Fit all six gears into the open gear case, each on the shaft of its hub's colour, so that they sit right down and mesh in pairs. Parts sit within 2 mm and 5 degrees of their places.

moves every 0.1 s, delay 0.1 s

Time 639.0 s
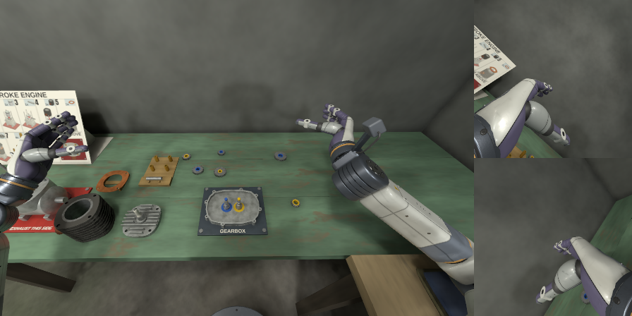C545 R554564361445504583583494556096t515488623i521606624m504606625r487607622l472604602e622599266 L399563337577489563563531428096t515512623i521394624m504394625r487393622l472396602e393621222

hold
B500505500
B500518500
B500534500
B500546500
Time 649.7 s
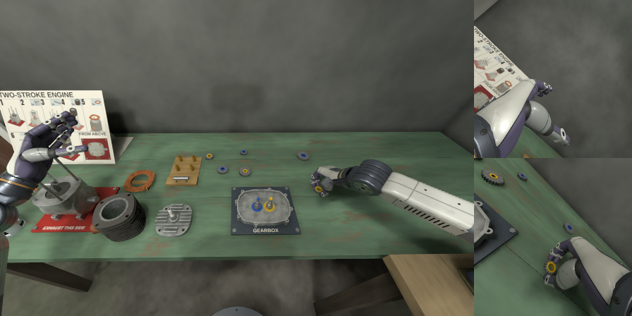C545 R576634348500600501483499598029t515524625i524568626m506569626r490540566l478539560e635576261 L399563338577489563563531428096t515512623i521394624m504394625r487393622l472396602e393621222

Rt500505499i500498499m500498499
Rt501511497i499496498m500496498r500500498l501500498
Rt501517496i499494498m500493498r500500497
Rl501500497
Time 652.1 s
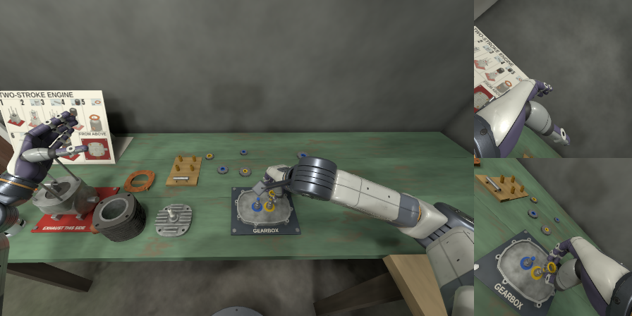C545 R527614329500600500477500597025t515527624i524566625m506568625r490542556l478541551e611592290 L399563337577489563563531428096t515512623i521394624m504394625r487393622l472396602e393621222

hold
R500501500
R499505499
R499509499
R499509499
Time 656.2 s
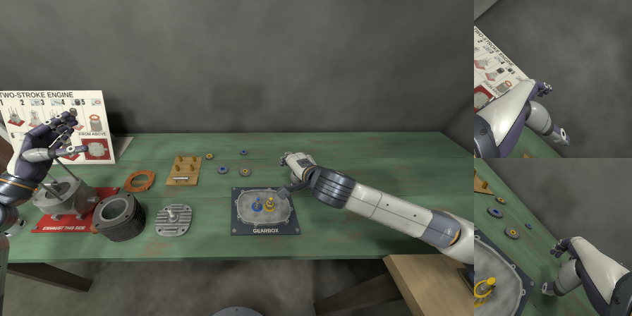C545 R545615351503592540477462590065t515507624i524587625m506587625r490540566l478539559e624588275 L399563337577489563563531428096t515512623i521394624m504394625r487393622l472396602e393621222

R539508543513500499500e510492486
R539508545
R539508546502500500500
R538507546
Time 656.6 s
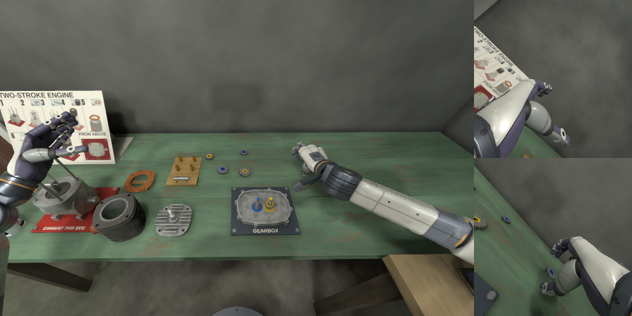C545 R560618368505585552476450583065t515507624i524587625m506587625r490540566l478539560e628586269 L399563337577489563563531428096t515512623i521394624m504394625r487393622l472396602e393621222

R534505540
R526504531
R516503519
R508501509
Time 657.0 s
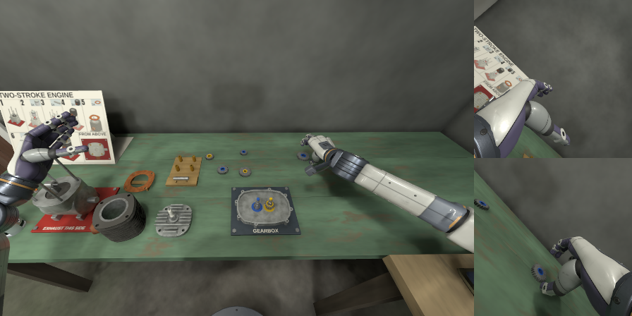C545 R572620383504585552476450583065t515507624i524587625m506587625r490540566l478539560e628584272 L399563337577489563563531428096t515512623i521394624m504394625r487393622l472396602e393621222

hold
hold
hold
R500503504496500500500
R500506510491500501500
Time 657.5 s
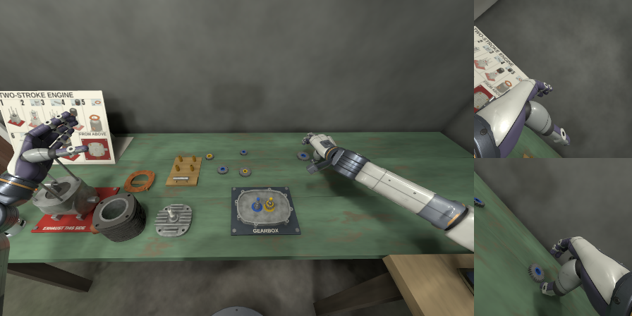C545 R574620385504585552476450583065t515507624i524587625m506587625r490540566l478539560e627584273 L399563337577489563563531428096t515512623i521394624m504394625r487393622l472396602e393621222

R501508514486500501500
R500509515483500502500
R501509514482500502500
R501509513481500502500
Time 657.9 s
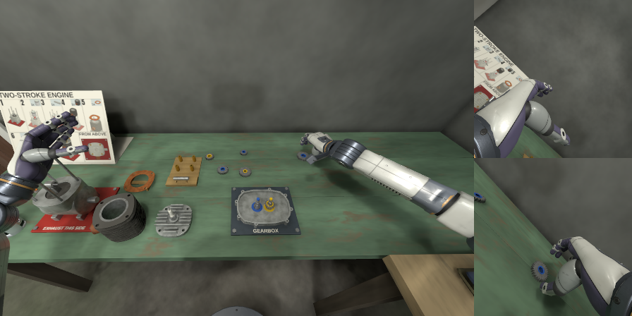C545 R574623389503593537476465590065t515507624i524587625m506587625r490540566l478539560e625580280 L399563337577489563563531428096t515512623i521394624m504394625r487393622l472396602e393621222

R501510511482500501500e485489526
R500510510483500501500e484491524
R500510509486500501500e484495521
R500511507488500502500
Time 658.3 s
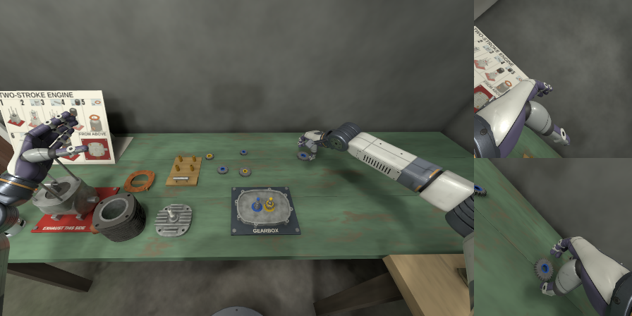C545 R574628392501599513477488596065t515507624i524587625m506587625r490540566l478539560e619576290 L399563337577489563563531428096t515512623i521394624m504394625r487393622l472396602e393621222

R500513504492500501500
R500514501496500500500t500505500i500495500m500495500
R500512500
R500510500i500495500m500495500
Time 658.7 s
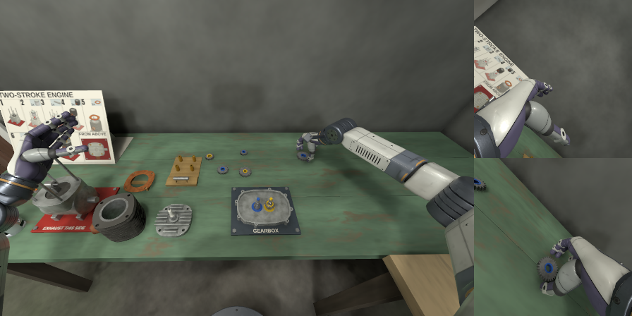C545 R574632394500600501476499597063t515508624i523586625m506586625r490540566l478539560e614576295 L399563337577489563563531428096t515512623i521394624m504394625r487393622l472396602e393621222

Rt500504500i500495500m500495500
R500502500t500504500i500495500m500495500
Ri500495500m500501500
Rt500502500i500499500m500499500
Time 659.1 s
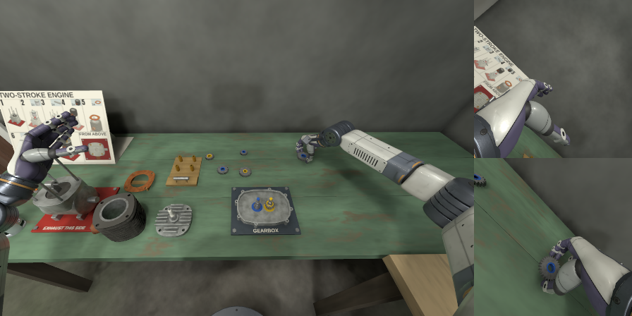C545 R574635394500600501476499597054t515511624i524580625m506580625r490540566l478539560e613577296 L399563338577489563563531428096t515512623i521394624m504394625r487393622l472396602e393621222

Rt501508500i500498500m500497500r500500498l501501499
Rt501514499i499495499m500493499r500500497l501500497
Rt501516498i499494499l501501497
Rt501517498i499493499m500493498r500500497
Ri500493499r500500497l501501498
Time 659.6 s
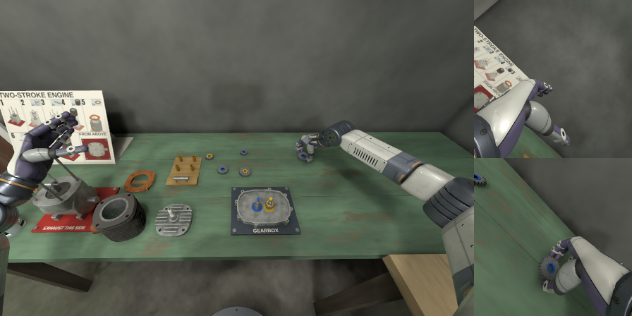C545 R574635394500600501476500597051t515512624i523578625m506579625r490540564l479539557e613577296 L399563338577489563563531428096t515512623i521394624m504394625r487393622l472396602e393621222

R500497500l500500498
R500488500m500493499r500500497l500500498
R494476494503500500500
R484466482507499500500r500501497l500501498
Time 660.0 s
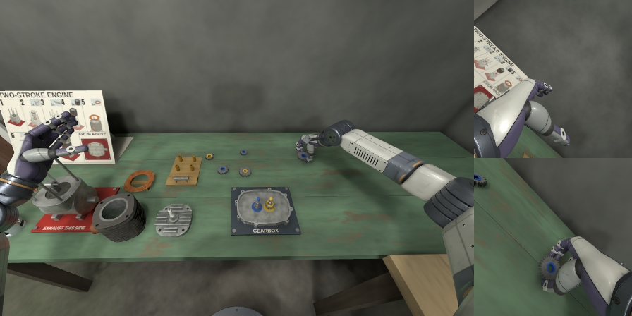C545 R574633394500600500477500597050t515513624i524578625m506579625r490540561l479540555e614577295 L399563337577489563563531428096t515512623i521394624m504394625r487393622l472396602e393621222

R475468470512499499500
R470477463517499498500
R467488461519499499500m500492498r500501498l500501498
R466492460519498499500
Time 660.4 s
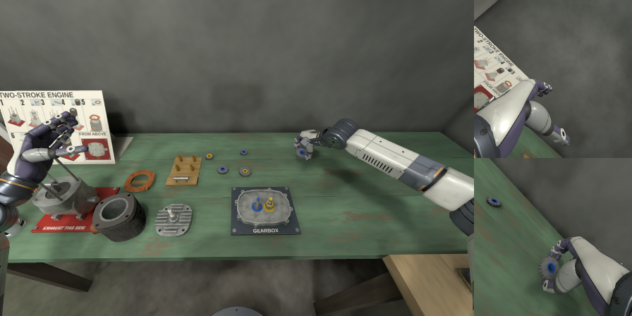C545 R566622384502599516476485596050t515513624i524578625m506579625r490541558l478541553e621575288 L399563337577489563562531428096t515512623i521394624m504394625r487393622l472396602e393621222

R465493459519498499500
R463493457518498499500r500501499e505515483
R461492457511497500500
R462491458500497500500
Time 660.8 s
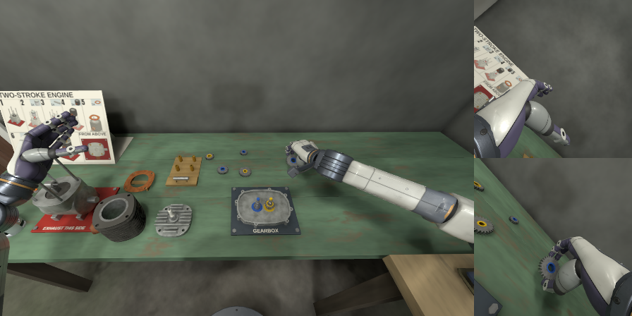C545 R552619368502591541473461588050t515513624i524578625m506579625r490542556l478542551e625581278 L399563337577489563562531428096t515512623i521394624m504394625r487393622l472396602e393621222

R463491461490498500500
R464492463484498500500
R465493465480498500500
R466494466479498500500e479497530
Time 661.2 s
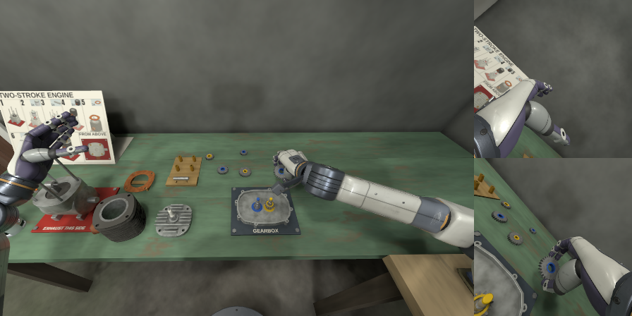C545 R537616352501594534471468590050t515513624i524578625m506579625r490542556l478542551e622583282 L399563337577489563563531428096t515512623i521394624m504394625r487393622l472396602e393621222

R465496466480498500500e477499530
R465499464482498500500e473502528
R468501467486499500500e473505524
R475502473492499500500
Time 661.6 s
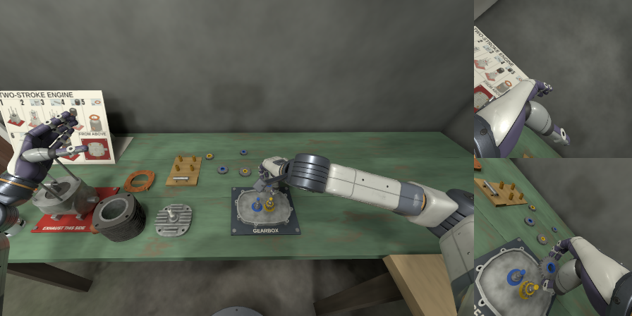C545 R523614337500600508468493594050t515513624i524578625m506579625r490542556l478542551e612583294 L399563337577489563563531428096t515512623i521394624m504394625r487393622l472396602e393621222

R484502483
R492501492
R498500498
hold
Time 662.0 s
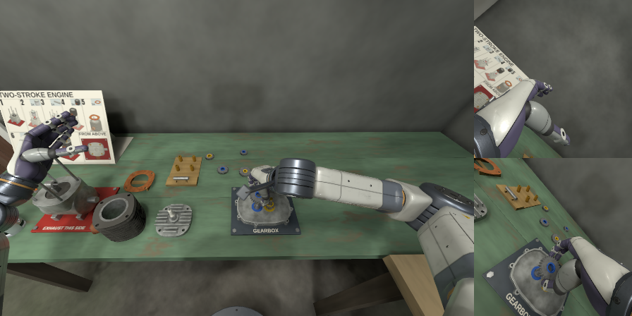C545 R516615329500600501467499594050t515513624i524578625m506579625r490542556l478542551e606585298 L399563337577489563563531428096t515512623i521394624m504394625r487393622l472396602e393621222

hold
R500501500500499500500
R501504499500498500500
R501505499
R500505500
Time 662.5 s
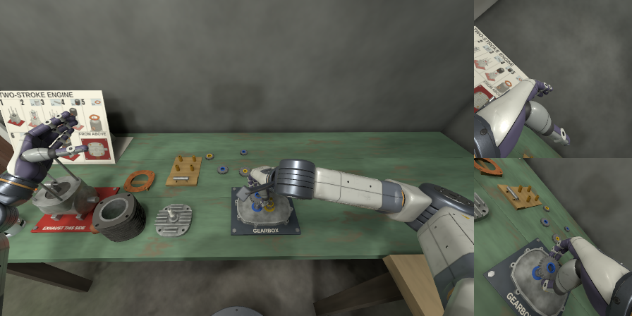C545 R516616328500600501466500594050t515513624i524578625m506579625r490542556l478542551e606585298 L399563337577489563563531428096t515512623i521394624m504394625r487393622l472396602e393621222

R500505500i498493499m501492498r499501500
R500507500
R500508500
R500510500
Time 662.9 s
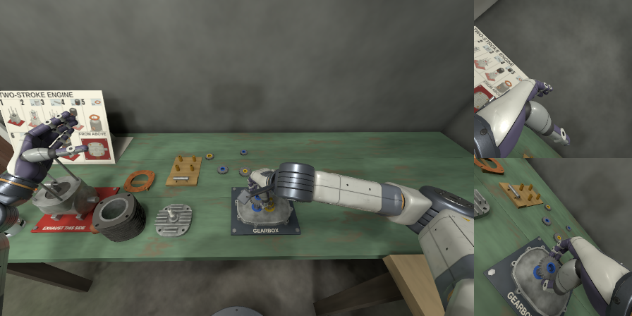C545 R516618328500600501465499594050t515513624i524578625m506579625r490543556l478542551e607586297 L399563337577489563563531428096t515512623i521394624m504394625r487393622l472396602e393621222

R500512500
R500513500
R500512500
R500511500
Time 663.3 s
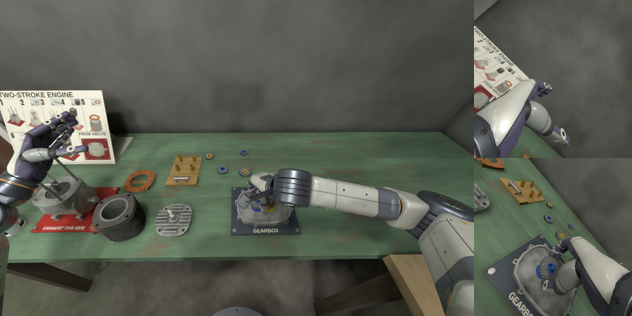C545 R516623328500600501466500594050t515513624i523578625m507579625r489543556l478542551e607589295 L399563337577489563563531428096t515512623i521394624m504394625r487393622l472396602e393621222

R500509500
R500507500
R500505500
R500503500
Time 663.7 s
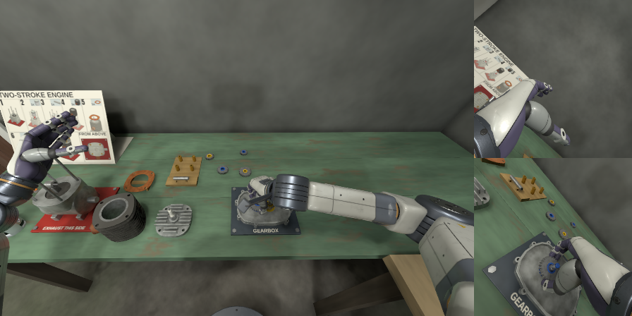C545 R516627328500600500466500594050t515513624i523578625m507579625r489543556l478542551e607590294 L399563337577489563563531428096t515512623i521394624m504394625r487393622l472396602e393621222

hold
hold
R500501500t500512499i500495500m500494499
Rt500504500i500498500m500498500
Rt500499500i500501500m500501500
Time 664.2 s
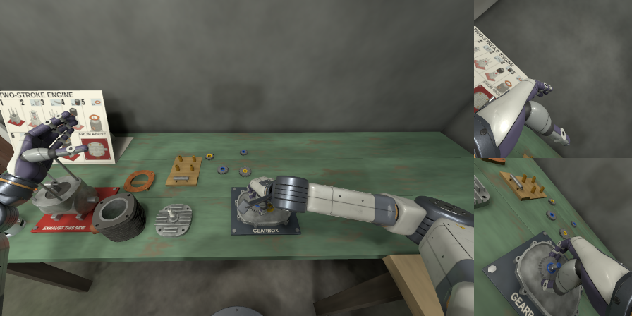C545 R516628328500600501466499594051t515513624i523578625m507579625r489543556l478542551e607591294 L399563337577489563563531428096t515512623i521394624m504394625r487393622l472396602e393621222

Rt500497500i500503500m500503500
Rt500496500i500505500m500504500
hold
Rt500499500i500503500m500503500r500499502l500499502
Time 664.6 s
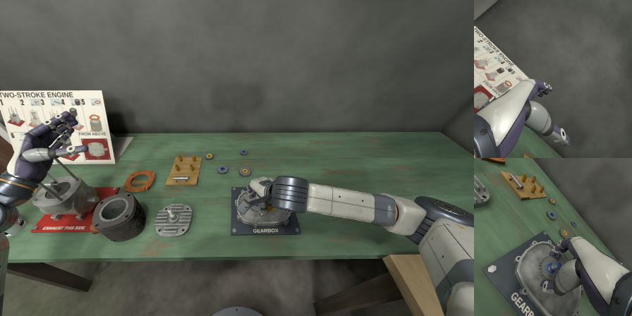C545 R516628328500600501466499594057t515510625i523581625m507582625r489543556l478542551e607591294 L399563337577489563563531428096t515512623i521394624m504394625r487393622l472396602e393621222

Rr501497504l501498503
R500498500t500498500i500504500m499504500r500498506l501498506
R500489500t500498500r500499503l500500504
R500478501t500505500i500495500m500495500r500500506l501499505
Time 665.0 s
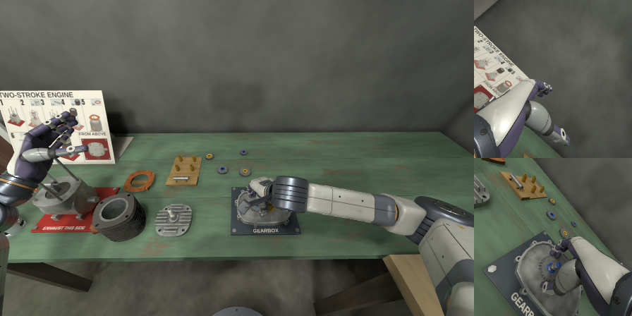C545 R516628328500600501466500594062t515508625i523584625m507585625r490540560l478540554e607591294 L399563337577489563563531428096t515512623i521394624m504394625r487393622l472396602e393621222

R497468504501500500500t500505500i500495500m500495500e496484513
R492465508504500500500i500495500m500495500
R482473520510499500500t500499500i501500500m499500500l500500501
R472486529516499501500t500504500i500498500m500498500l500501500
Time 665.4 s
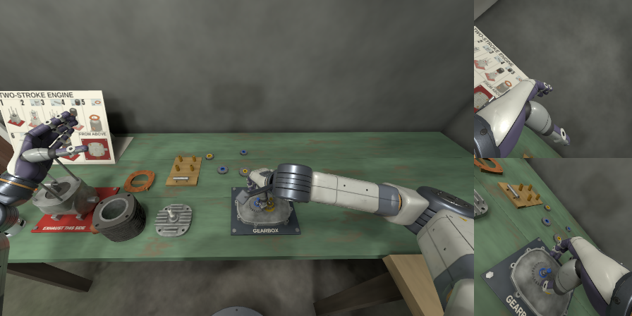C545 R515617330500600503466497594055t515512625i523581625m506581625r490540566l479539559e605586298 L399563337577489563563531428096t515512623i521394624m504394625r487393622l472396602e393621222

R469497533520499501500t500503500i500498500m500498500
R470502532521499501500t500504500
R471505531521498501500t499500500i501500500e478510508
R471507532521498501500t499500500i500499500l500499500e478511506
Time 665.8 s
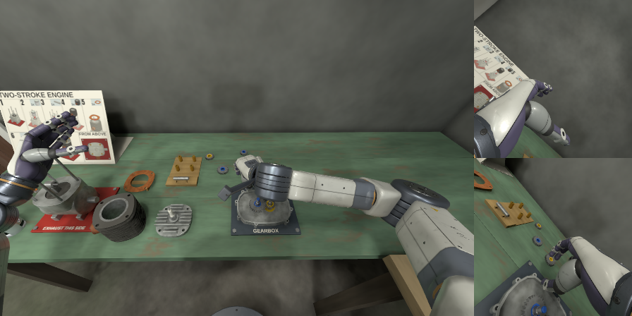C545 R504614343499596527464474590050t515514625i523579625m506580625r490540566l479540559e596588303 L399563337577489563563531428096t515512623i521394624m504394625r487393622l472396602e393621222

R468508536520498501500e474511507
R464509540517498501500e470511508
R462509543511498501500e466506511
R461509545505497501500e462500513
